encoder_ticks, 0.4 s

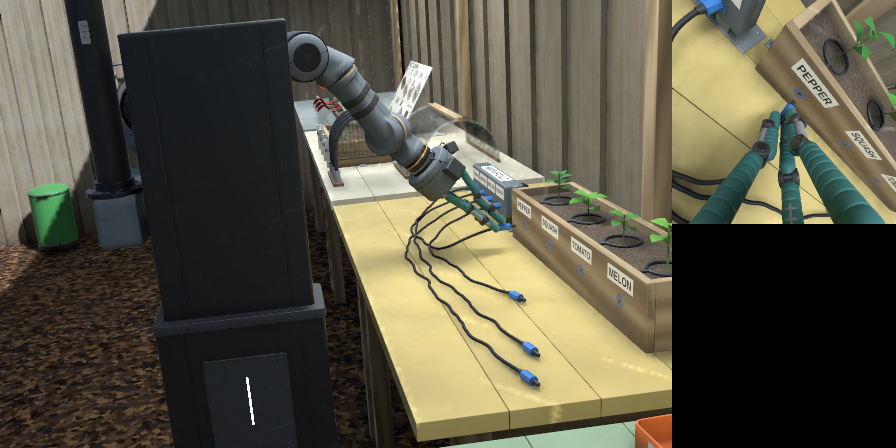R joints -57 133 72 72 53 -15 55, 261 -514 63, 1 -71 -71, 1 -71 71, 10. Torso joints 788. Base. Camera -1218 -91 526, 96 -6 -28, -9 -99 -9
1397,3557,2871,2864,2655,1880,2670,10,788,0,0,2048

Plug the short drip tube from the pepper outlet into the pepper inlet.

1414,3546,2878,2850,2654,1886,2664,0,788,0,0,2048
